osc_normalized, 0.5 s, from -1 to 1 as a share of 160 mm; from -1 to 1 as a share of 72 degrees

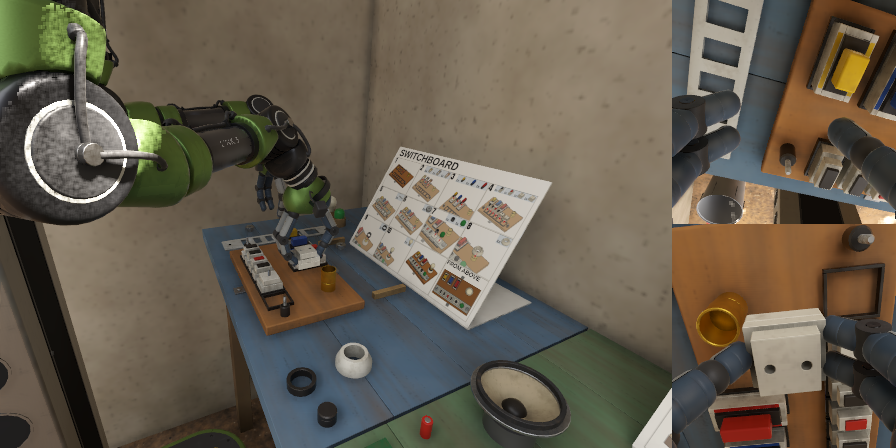R 346 -59 928, -2 -1 -100, -100 9 2, 37, tips 0 -26 144, 12 28 146, -12 28 146. L 382 200 937, 0 0 -100, 11 -99 0, 51, tips 0 35 145, 12 -33 147, -12 -33 147. Base. Camera 73 -599 1226, 49 79 -36, 85 -52 3

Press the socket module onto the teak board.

[-0.240, -0.008, -0.277, 0.000, 0.000, 0.000, 0.64, 0.000, 0.000, 0.000, 0.000, 0.000, 0.000, 0.000, 0.000, 0.000, -0.001, -0.002, 0.001, 0.000, 0.000, 0.000, 0.19, 0.000, 0.000, 0.000, 0.000, 0.000, 0.000, 0.000, 0.000, 0.000, 0.000, 0.000, 0.000]
